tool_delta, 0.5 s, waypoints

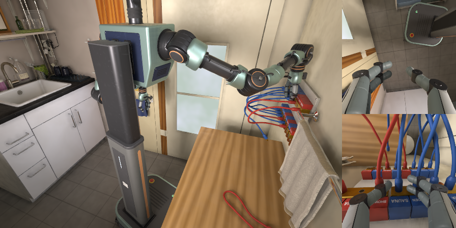R 627 397 835, 13 99 3, 29 -7 96, 31, tips 0 -23 144, 12 26 146, -12 24 146. L -220 657 1196, 0 100 0, -53 0 -85, 29, tips 0 24 146, 12 -23 147, -12 -23 146. Base. Camera 1523, -1 51 86, 100 2 0

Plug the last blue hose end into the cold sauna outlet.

R492493460500500500512t500490502i500500500m500502501 L501501500500500500499t500500500i500500500m500500500 B500499500
